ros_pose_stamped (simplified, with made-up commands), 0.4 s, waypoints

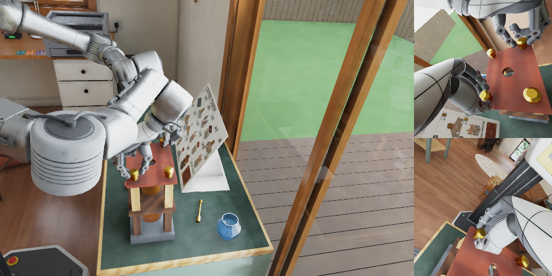R 509 -180 290, 0 0 -100, -100 1 0, 22, tips 15 29 134, 26 67 136, 6 68 136, -11 44 71. L 607 -36 290, 0 0 -100, -49 87 0, 23, tips 15 -29 134, 26 -67 136, 7 -68 136, -11 -44 71. Base. Camera 518 -844 866, 23 79 -57, 97 -21 9
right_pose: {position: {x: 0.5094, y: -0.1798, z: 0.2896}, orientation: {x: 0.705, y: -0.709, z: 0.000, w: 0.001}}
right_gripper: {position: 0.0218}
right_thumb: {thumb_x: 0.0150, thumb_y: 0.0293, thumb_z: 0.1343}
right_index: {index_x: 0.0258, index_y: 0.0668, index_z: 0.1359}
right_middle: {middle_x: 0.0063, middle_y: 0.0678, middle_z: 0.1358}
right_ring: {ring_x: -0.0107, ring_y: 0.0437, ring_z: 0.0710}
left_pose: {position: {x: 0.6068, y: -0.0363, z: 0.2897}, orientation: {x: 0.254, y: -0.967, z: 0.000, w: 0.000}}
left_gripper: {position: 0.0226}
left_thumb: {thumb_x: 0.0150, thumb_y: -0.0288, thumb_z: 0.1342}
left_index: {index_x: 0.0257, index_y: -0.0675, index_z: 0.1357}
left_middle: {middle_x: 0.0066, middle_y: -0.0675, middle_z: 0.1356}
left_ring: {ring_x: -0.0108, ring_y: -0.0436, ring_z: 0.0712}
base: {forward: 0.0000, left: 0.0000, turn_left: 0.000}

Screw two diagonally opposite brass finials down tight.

right_pose: {position: {x: 0.5094, y: -0.1790, z: 0.2858}, orientation: {x: 0.594, y: -0.804, z: -0.001, w: 0.002}}
right_gripper: {position: 0.0033}
right_thumb: {thumb_x: 0.0173, thumb_y: 0.0555, thumb_z: 0.1256}
right_index: {index_x: 0.0238, index_y: 0.0534, index_z: 0.1307}
right_middle: {middle_x: 0.0064, middle_y: 0.0565, middle_z: 0.1299}
right_ring: {ring_x: -0.0107, ring_y: 0.0437, ring_z: 0.0662}
left_pose: {position: {x: 0.6070, y: -0.0352, z: 0.2861}, orientation: {x: 0.111, y: -0.994, z: -0.001, w: 0.001}}
left_gripper: {position: 0.0040}
left_thumb: {thumb_x: 0.0167, thumb_y: -0.0493, thumb_z: 0.1286}
left_index: {index_x: 0.0239, index_y: -0.0567, index_z: 0.1320}
left_middle: {middle_x: 0.0066, middle_y: -0.0605, middle_z: 0.1315}
left_ring: {ring_x: -0.0108, ring_y: -0.0437, ring_z: 0.0667}
